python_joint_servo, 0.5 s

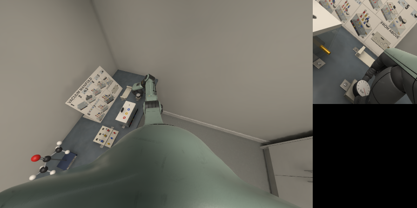R joints -10 42 38 39 -71 -82, 700 243 904, 1 3 -100, 14 99 3, 22, tips 20 27 148, 20 82 150, 8 53 81, -14 49 72. Torso joints 784. Base. Camera 98 6 1749, 52 5 -86, 9 -100 0
arm.servo_j([-0.178, 0.735, 0.671, 0.677, -1.239, -1.423])
arm.gripper.move(0.022)
arm.move_thumb(0.020, 0.027, 0.148)
arm.move_index(0.020, 0.082, 0.150)
arm.move_middle(0.008, 0.053, 0.081)
arm.move_ring(-0.014, 0.049, 0.072)
torso.move(0.784)
base.move(0.000, 0.000, 0.000)

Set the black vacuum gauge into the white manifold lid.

arm.servo_j([-0.190, 0.633, 0.999, 0.640, -1.411, -1.271])
arm.gripper.move(0.007)
arm.move_thumb(0.020, 0.040, 0.146)
arm.move_index(0.022, 0.067, 0.146)
arm.move_middle(0.008, 0.054, 0.075)
arm.move_ring(-0.014, 0.051, 0.068)
